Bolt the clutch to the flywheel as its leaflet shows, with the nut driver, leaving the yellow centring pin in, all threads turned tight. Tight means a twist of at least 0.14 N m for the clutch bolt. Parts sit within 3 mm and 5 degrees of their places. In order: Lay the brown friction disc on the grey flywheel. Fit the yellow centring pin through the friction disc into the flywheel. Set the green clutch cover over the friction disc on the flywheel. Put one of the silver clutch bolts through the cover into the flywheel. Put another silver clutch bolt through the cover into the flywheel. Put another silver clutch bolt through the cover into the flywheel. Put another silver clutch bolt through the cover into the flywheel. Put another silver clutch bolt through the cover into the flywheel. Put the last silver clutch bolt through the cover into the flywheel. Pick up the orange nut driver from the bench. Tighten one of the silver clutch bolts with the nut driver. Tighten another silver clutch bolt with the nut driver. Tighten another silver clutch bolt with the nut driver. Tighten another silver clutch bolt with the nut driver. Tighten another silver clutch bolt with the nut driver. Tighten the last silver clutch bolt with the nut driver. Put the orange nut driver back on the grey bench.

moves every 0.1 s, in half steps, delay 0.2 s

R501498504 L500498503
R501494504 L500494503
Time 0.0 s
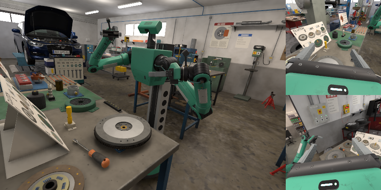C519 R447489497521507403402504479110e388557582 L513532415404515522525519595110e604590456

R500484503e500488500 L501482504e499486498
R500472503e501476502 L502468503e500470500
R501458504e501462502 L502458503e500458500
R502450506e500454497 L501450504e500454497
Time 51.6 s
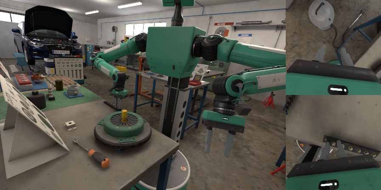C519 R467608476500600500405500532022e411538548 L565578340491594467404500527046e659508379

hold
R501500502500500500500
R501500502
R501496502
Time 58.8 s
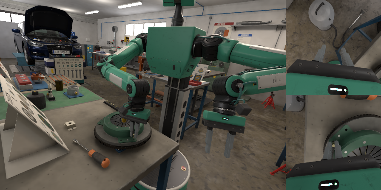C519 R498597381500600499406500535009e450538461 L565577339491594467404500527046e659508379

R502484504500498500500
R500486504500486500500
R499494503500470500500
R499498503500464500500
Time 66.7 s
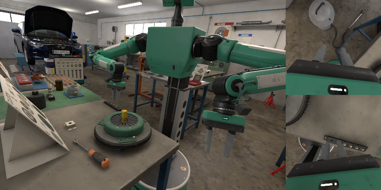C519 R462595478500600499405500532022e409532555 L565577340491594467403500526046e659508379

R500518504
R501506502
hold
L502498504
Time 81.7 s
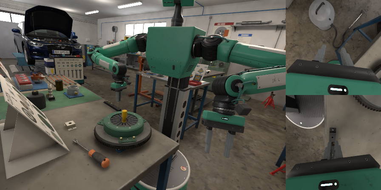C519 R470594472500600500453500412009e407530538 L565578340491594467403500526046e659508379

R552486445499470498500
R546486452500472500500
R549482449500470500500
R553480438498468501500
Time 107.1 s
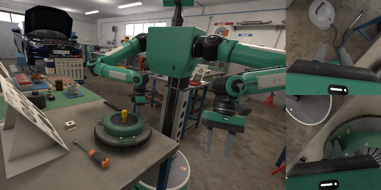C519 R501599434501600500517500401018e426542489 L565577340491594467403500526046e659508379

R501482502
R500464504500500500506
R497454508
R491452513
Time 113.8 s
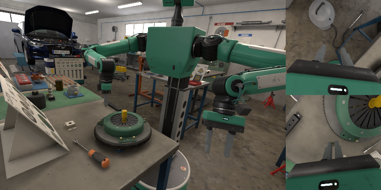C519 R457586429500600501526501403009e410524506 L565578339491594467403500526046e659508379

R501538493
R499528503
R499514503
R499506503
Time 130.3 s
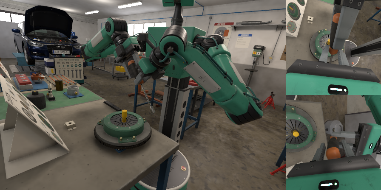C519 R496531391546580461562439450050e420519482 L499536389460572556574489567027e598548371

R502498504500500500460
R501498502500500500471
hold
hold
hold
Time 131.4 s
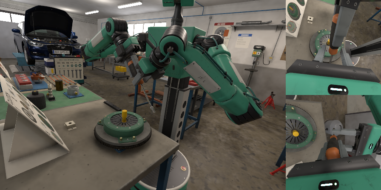C519 R496531391546580460562440450029e420519482 L499536389460572556574489567045e598549371

L525454469e520460477
L533438458e528440469
L532442459e525444473
R500498504 L521462475e516462482
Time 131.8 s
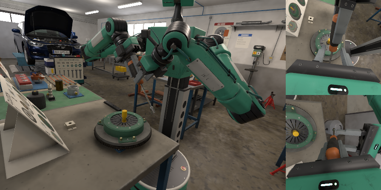C519 R496531391546580460562439450029e420519482 L503530384460572556574489567045e602541367

L509482491e507482492
hold
hold
hold
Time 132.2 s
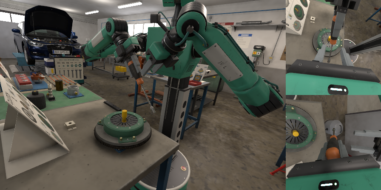C519 R496531391546580460562440450029e420519483 L507523379460572557574489567045e605536364

L504498500494506505500
L507498497488512508500
L511498495483518510500
R500498504500500500500 L515498493478522515500
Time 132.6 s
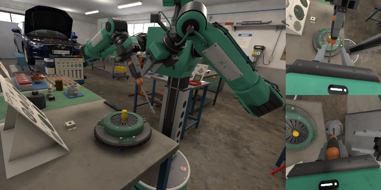C519 R496531391546580460562440450029e420519483 L507524378460573555577494564045e605536364

R499498503501498502500 L518498492477526517500e521478493
R498498501501496506500 L519498493476526515500e524472491
R497500499501490513500 L518496492475526514500e515482495
R497502499504486518500 L518498492478528515500
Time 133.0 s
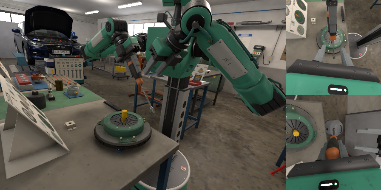C519 R495531391545580461563441450029e420518482 L510524376461577550586511550045e609532363

R497506497504482522500 L517498490477528513500
R495506494506478526500 L516498492477528513500e515482495
R497508493507476525500 L516496492477528513500e523470494
R499510494507476525500 L518496492477528513500e518478496
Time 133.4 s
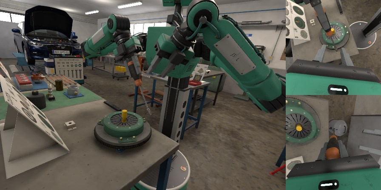C519 R495533390537587469577452457029e423512476 L514524373462581544592527528045e613529363

R497510495506478523500 L518498492478528510500
R497510495508478523500 L516498492478530510500
R497514493510478522500 L516496492478530510500
R500518491511476524500 L516498492478530510500e519480498
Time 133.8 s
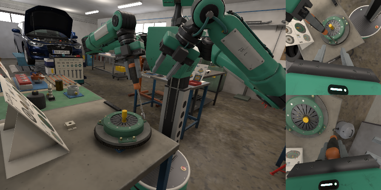C519 R494536387523596481592473471029e428505469 L518524370464585538592539499045e616526362

R507522490511474524500 L518498492478530510500e521472497
R510526489512474521500 L518496492477530508500e517480499
R514528487513476518500 L518496492477530508500
R516530486512478516500 L516498492479530507500
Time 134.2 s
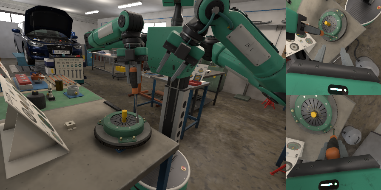C519 R495541384509599493599491488029e436501461 L522523368466589531586543471045e621522362

R511528490508484512500 L516498492479530507500
R506524495503492507500 L517496490478532506500
R503524501 L516496492478532506500
R502526504 L516496492478532506500
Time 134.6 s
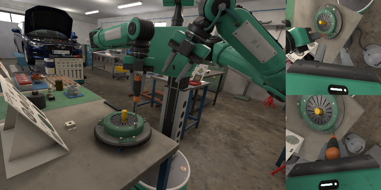C519 R498548381500600501600500500029e443500455 L526523365467591524573541446045e623520363

R500524504 L516498492479532503500e520478500
R499522503 L518496492479532503500e524470500
R499514503 L518496492479532503500
R500508504 L517496490479532503500
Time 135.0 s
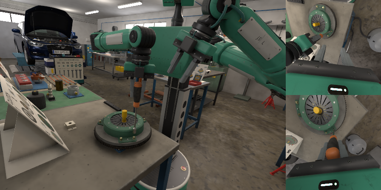C519 R498553381500600501600500500029e443504455 L529523363469593518558534426045e628516363

L516496492479532503500
L518498492480532500500
L518498492480532500500
R501498502 L518496492480532500500
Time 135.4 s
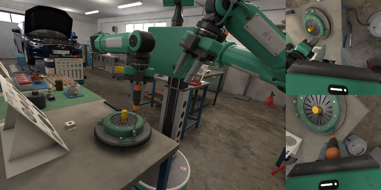C519 R498555381500600501600500500029e443504455 L533523360470595511537522410045e631515364

L517496490480534500500
L517496490481534498500
L516496492481532498500
L516496492481532498500
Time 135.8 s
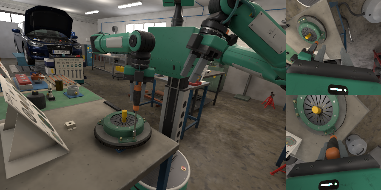C519 R498555381500600501600500500029e443504455 L537523357472596504513508401045e634514365

R500496504 L516496492481534498500
L518496492480534496500
L518496492480532496500
L516496492482532495500
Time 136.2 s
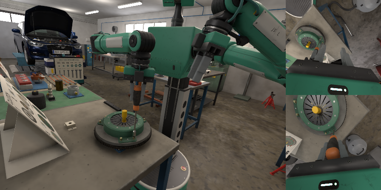C519 R498555381500600501600500500029e443504455 L541522355475597496485492402045e637512366

L518496492481534493500
L518496492481534493500
L518496492481532493500
L518496492483532492500
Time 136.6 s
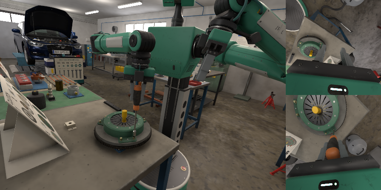C519 R498555381500600501600500500029e443504455 L545522352477597489463481409045e640511367

L516496492483534492500
L515496491483534492500
L517496490482532491500
L518496492482532491500
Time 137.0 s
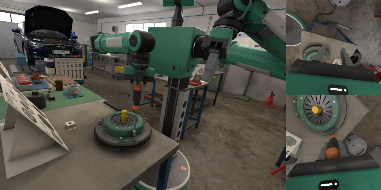C519 R498555381500600501600500500029e443504455 L549522349479596481438472427045e644509369

L516496492484534490500
L516494492483534488500
L518494492483532488500
L518496492483532488500
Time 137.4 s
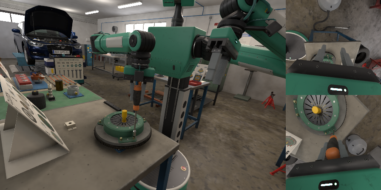C519 R498555381500600501600500500029e443504455 L552521347480595475422470446045e647508370

L518496492483532488500
L518494492484532485500
L516494492484532485500
L515496491484532485500
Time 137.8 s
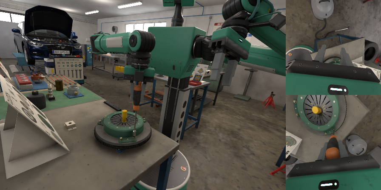C519 R498555381500600501600500500029e443504455 L557521344483593467407474474045e651506373

L517496490484532485500
L518494492484532485500
L519494493485530483500
L516494492485530483500
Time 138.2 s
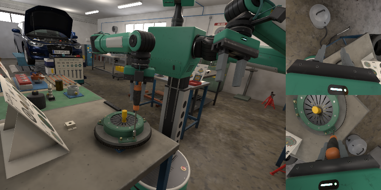C519 R498555381500600501600500500029e443504455 L560520342485591461402482496045e655504375

L515496493486528484500
L515496493489524485500
L512496497492518488500
L506496499495512494500
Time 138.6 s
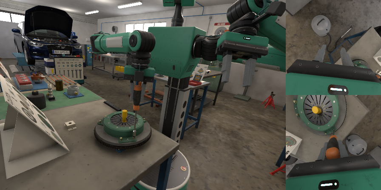C519 R498555381500600501600500500029e443504455 L564520339487588454402497521045e658502377

hold
hold
hold
hold
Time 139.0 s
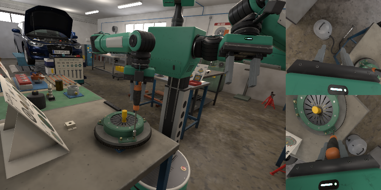C519 R498555381500600501600500500029e443504455 L565520339487587453404500527045e659502378

hold
hold
L499496503
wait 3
R500502500
R500506496
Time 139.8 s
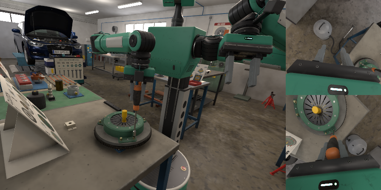C519 R498555381500600501600500500029e443504455 L565519338487587453404500527045e659502378

R501510497 L500498504
R498510501
R500510504
R500508504
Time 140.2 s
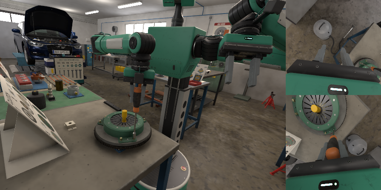C519 R498557380499600501600501500029e444505455 L565520339487587453404500526045e659502378

hold
hold
hold
R497500503502544499500
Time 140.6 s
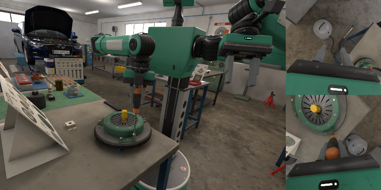C519 R498558380499600500600501500029e444506455 L565519339487587453404500526045e659502378

R498494505499590498500
R499494507499608498500
R502494508500606500500
R502494508498606501500
